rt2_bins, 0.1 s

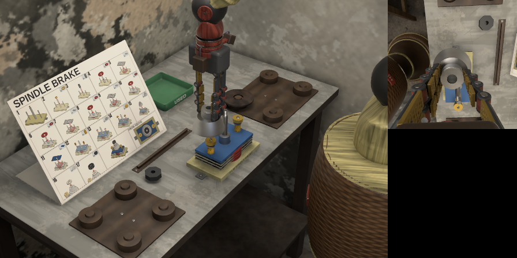R 476 -22 224, 0 1 -100, 91 -41 0, 38. Base. Camera 223 1225 1072, 19 -79 -58, -97 -22 -1

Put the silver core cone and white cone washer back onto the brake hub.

0 123 113 132 128 128 128 198 128 128 128
